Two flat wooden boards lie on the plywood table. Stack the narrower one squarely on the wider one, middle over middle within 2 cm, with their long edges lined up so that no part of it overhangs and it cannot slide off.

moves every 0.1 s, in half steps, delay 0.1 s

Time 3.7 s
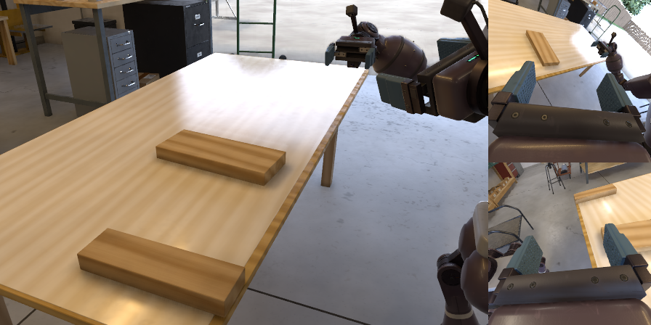C527 R570565520456514411411503545094e666598554 L557536388461511591585466541094e644509297

hold
L496506500
L492516502
L480534505496498498500
L468554508490494496500
L452576510482488493500
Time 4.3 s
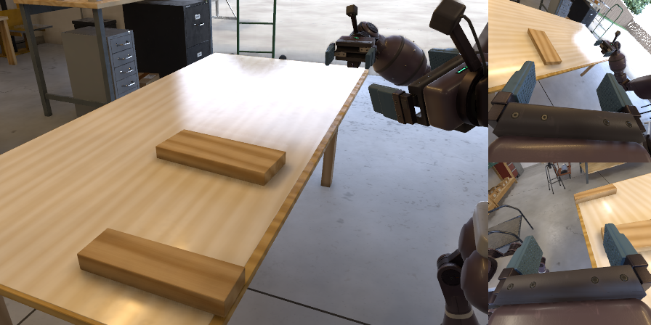C527 R570565521456514411411503545094e666598554 L553542389459515590583466543094e638512296

L441592513475482489500
L432602511471480487500
L428606509467478486500
L424604508467478486500
L422602508467478486500
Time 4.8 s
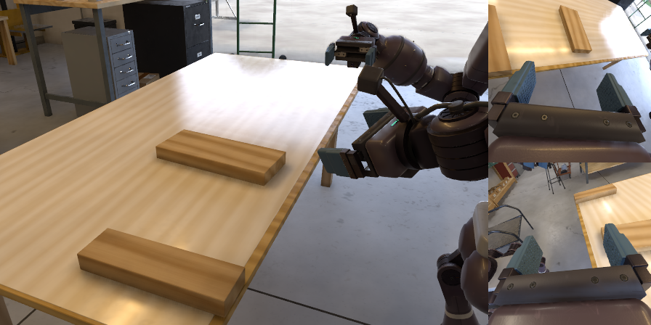C527 R570565520456514411411503545094e666598554 L535569392448541575570471565094e610512298

L430588505471480487500
L446566503478484491500
L456548500484488493500
L460544502486490493500
L460542502486490493500
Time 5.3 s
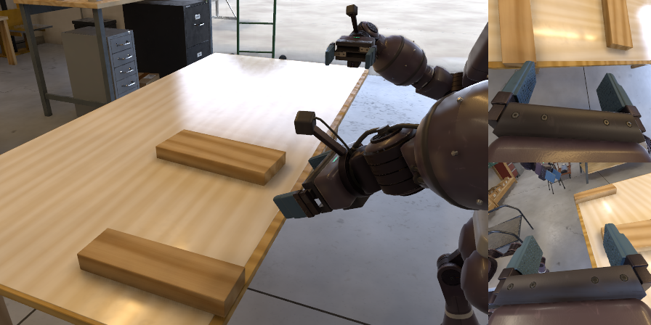C527 R570565521456514411411503545094e666598554 L522585393443557559559479578094e590511304

Re500500500 L462536500486490495500e447496529
L466528498488492497500e461508520
Re498502504 L468528498488492497500e471516515
Re500498502 L468530500488492495500e473524513
L464526500490492494500e479534513
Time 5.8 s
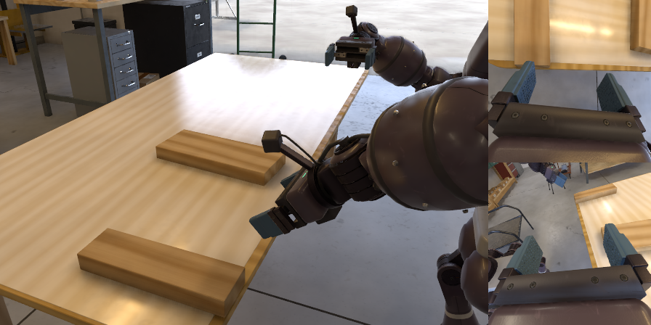C527 R570565521456514411411504545094e666598555 L512594393441566547551486585094e578512311

L454534496486490495500e479554513
L434544495482486493500e475574517
L426546496480484491500e475588523
L426538494482486493500e473574527
L434526491484490495500e471550529
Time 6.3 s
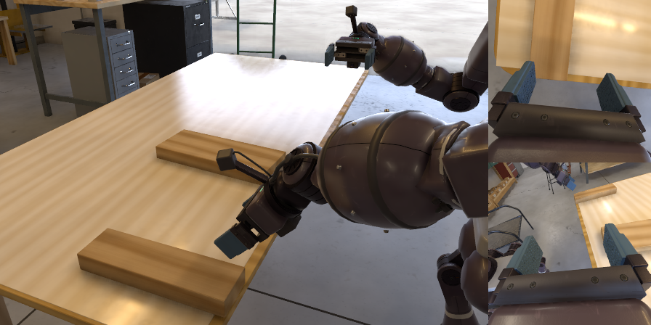C527 R570565520456514411411503545094e667597555 L495604391442576528540497592094e570531316

L450518492
L468510496
L486502497
hold
hold
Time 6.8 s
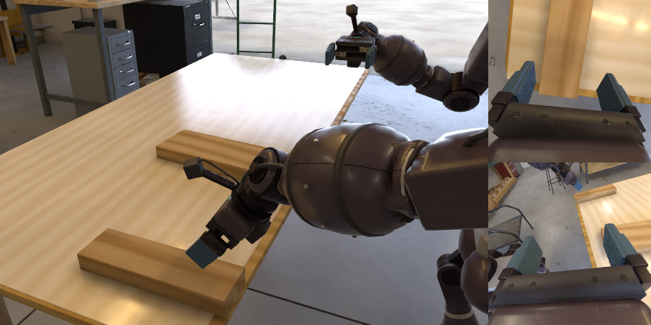C527 R570565521456514411411503545094e667598555 L487607390442578524538500593094e566535320

L500500500
L498500500
L490504502
L480508505
L465514512
L449520516
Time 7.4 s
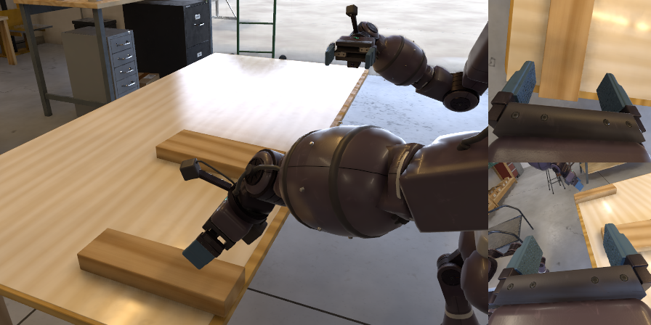C527 R570565520456514411411503545094e667598555 L484608390442578524538500593094e565538322

L431532521498500500500
L423540524
L433544523
L449544518
L467542514
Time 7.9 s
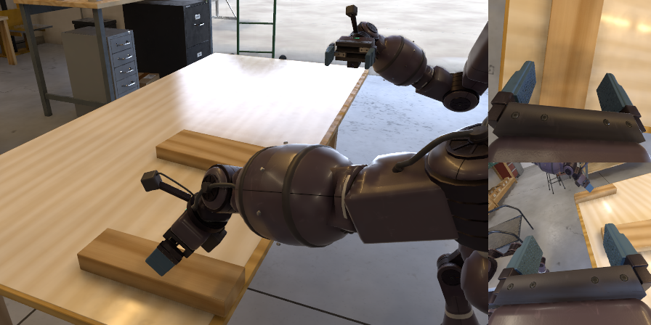C527 R570565520456514411411503545094e667598555 L467618395442578523538500593094e556550336

R500500500 L478540509
L482536507
L484532507
L488528507
L492520502
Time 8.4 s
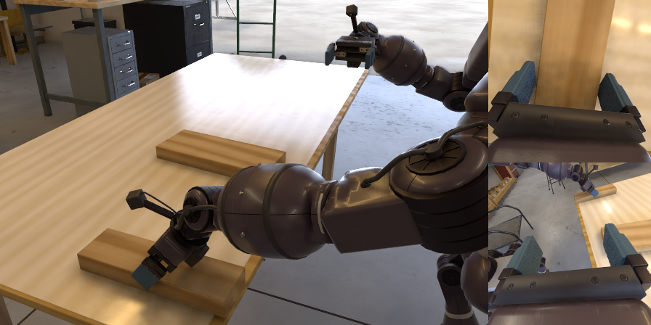C527 R570565520456514411411503545094e667598555 L461627398442578523538500593094e553557343

L496510500
L498502500
hold
L500500500500500500460
L500500500500500500460
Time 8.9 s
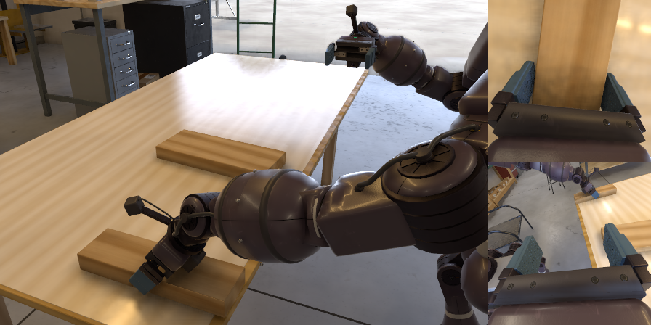C527 R570565520456514411411503545094e667598555 L460629398442578523538500593094e553557344

L500500500500500500460
L500500500500500500460
L500500500500500500490
L500500500500500500490
L500500500500500500490
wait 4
L500490500
L500474502
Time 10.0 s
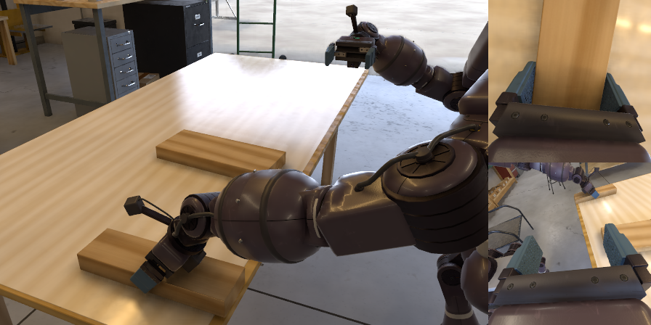C527 R570565520456514411411503545094e667598555 L460629398442578523538500593088e553557344

L501446512
L503426526
L511424554e494482498
L518436579
L523454601500502500500
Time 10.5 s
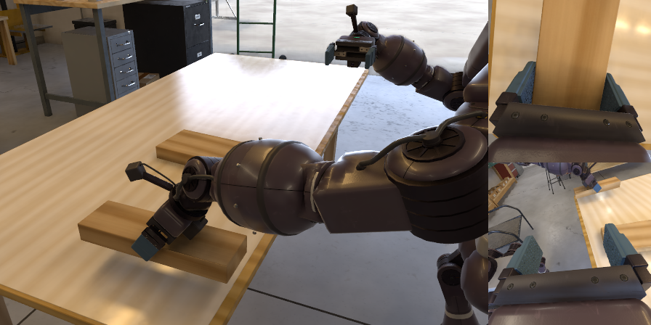C527 R570565520456514411411503545094e667597555 L462613409442578523538500593088e551553343

L523470609
L525484613500504500500
L525490613
L525492613502504500500
L525496613
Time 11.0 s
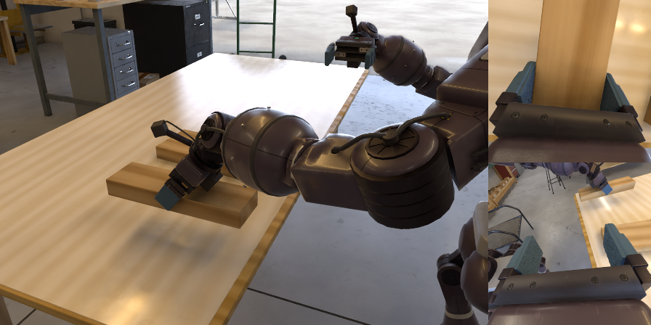C527 R570565520456514411411503545094e667598555 L468609438443578524540500592088e546558358

L525498611500504500500
L525498613
L525498613500504500500
L525496613
L525496611
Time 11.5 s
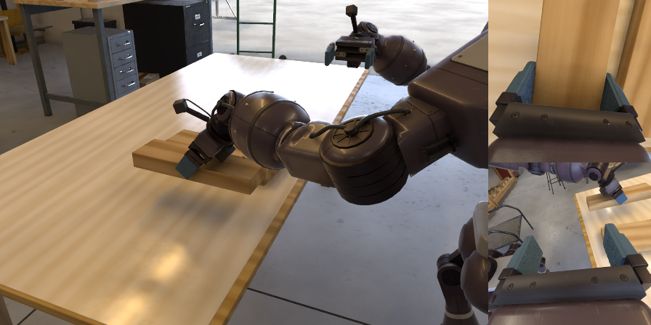C527 R570565520456514411411503545094e667597555 L473609465444579526542500591088e542563375

L527496613500502502500
L527498613500504502500e505514598
L525500611500504500500
L525504611
L525506609502502500500
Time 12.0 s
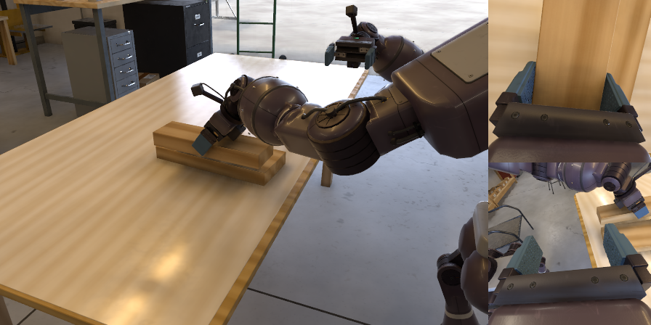C527 R570565520456514411411503545094e667598555 L479610494444579527544501590088e542566401

L525516597
L518524577
L512524547
L507520522
L502512504
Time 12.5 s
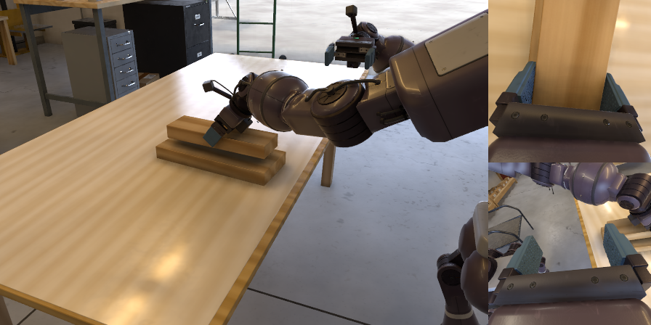C527 R570565520456514411411503545094e667598555 L483615515444578528545500590088e547565425

hold
hold
hold
hold
hold
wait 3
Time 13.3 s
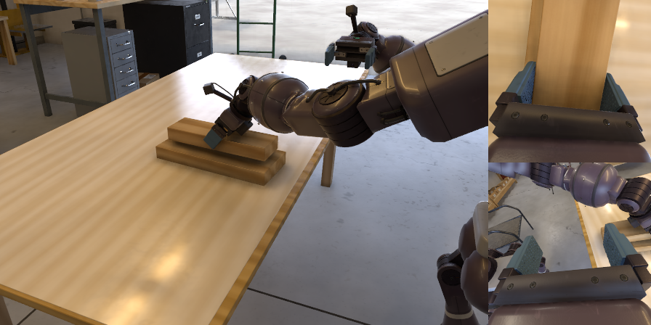C527 R570565521456514411411503545094e667598555 L483616515444578528545500589088e548565426

L498500498
L496502496
L496506496
L498506496500502500500
L498506498
L498504498
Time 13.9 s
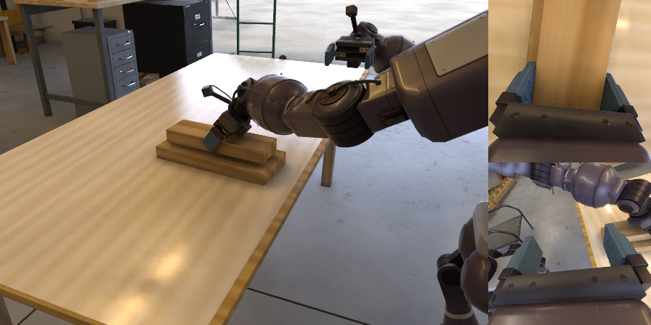C527 R570565520456514411411503545094e667598555 L483618514445578528545500589088e548566426

L500504500
L502504500
L502504500
L502504500
L502506500
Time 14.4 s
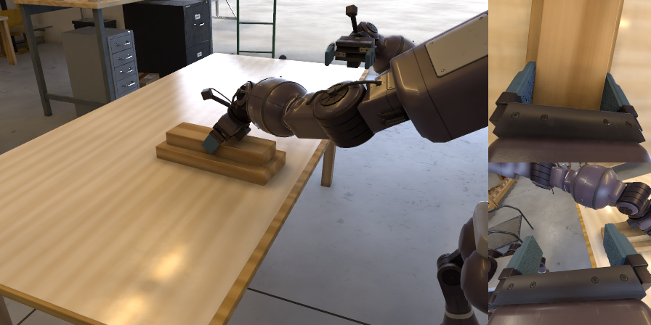C527 R570565520456514411411503545094e667598555 L482620514445578528545500589088e548566426

R500500500 L500498500
hold
hold
hold
hold
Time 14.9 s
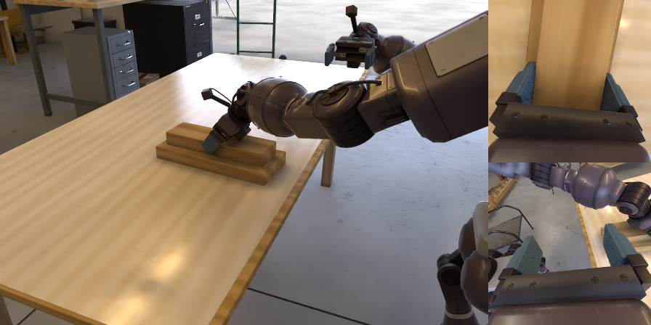C527 R570565520456514411411503545094e667598555 L482620514445578528545500589088e548566426

hold
L500500500500500500510
hold
hold
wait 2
L502492500
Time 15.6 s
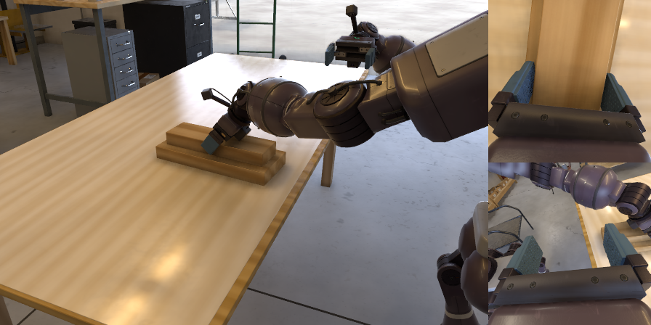C527 R570565520456514411411503545094e667598555 L482620514445578528545500589094e548566426

L504484498
L508470496
L514458491
L525442485
L539434478
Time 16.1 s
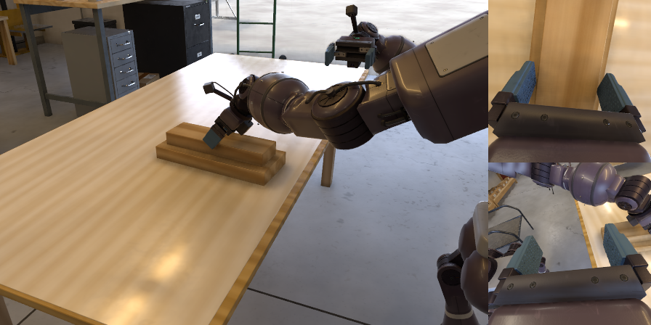C527 R570565520456514411411503545094e667598555 L484614513444578528545500589094e546566422

L551436472
L557446469
L553458473
L545468478
L531480484
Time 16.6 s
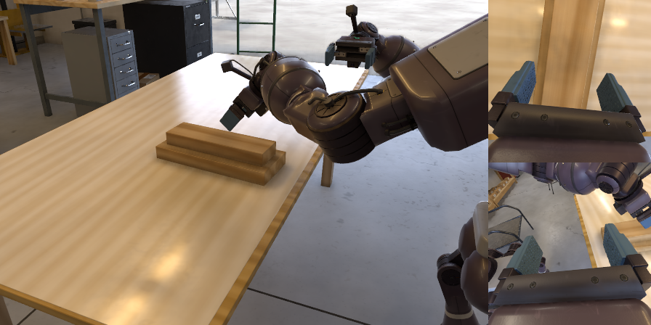C527 R570565520456514411411503545094e667598555 L497599507444578528546500589094e543566409

L519488489
hold
hold
hold
hold
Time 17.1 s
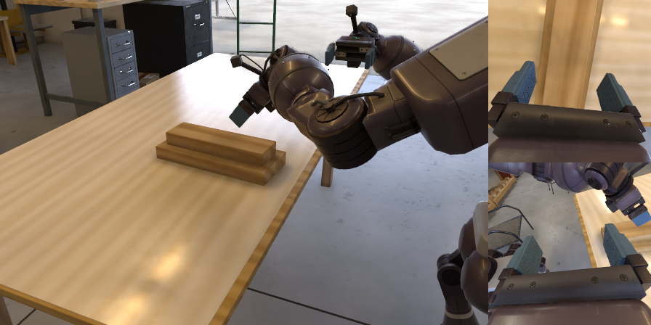C527 R570565520456514411411503545094e667598555 L502596504444578528545500589094e542566406

hold
hold
L502500502
hold
hold
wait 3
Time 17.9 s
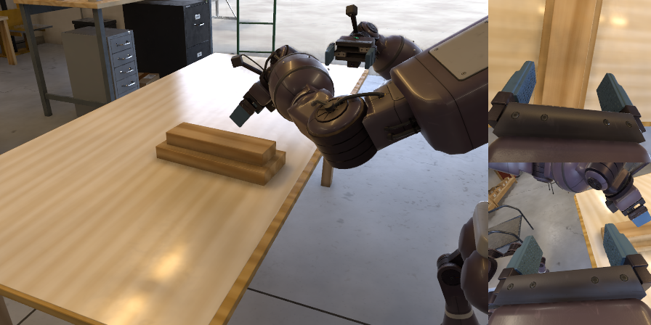C527 R570565520456514411411503545094e667598555 L502596504445578528545500589094e542566406

hold
hold
hold
hold
hold
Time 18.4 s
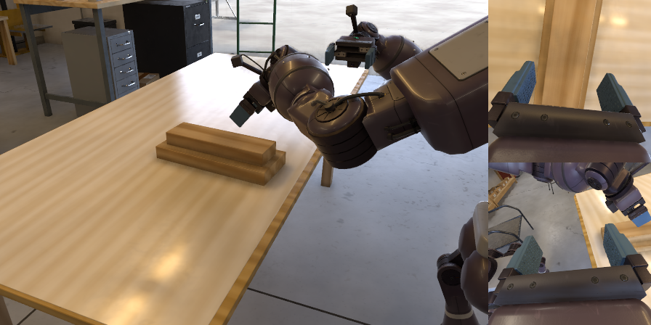C527 R570565520456514411411503545094e667598555 L502596504445578528545500589094e542566406

done
